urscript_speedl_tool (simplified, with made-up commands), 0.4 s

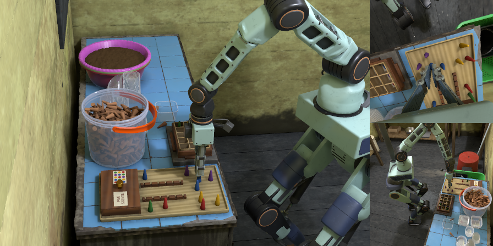R 75 1051 1361, 1 100 0, 14 0 -99, 7. Base. Camera 1109, 2 54 84, 100 -3 0

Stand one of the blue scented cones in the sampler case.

speedl(in_tool([0.001, -0.085, -0.113, 0.00, 0.00, 0.00]), a=5)
rq_move(242)
set_base([0.000, 0.000, 0.000])
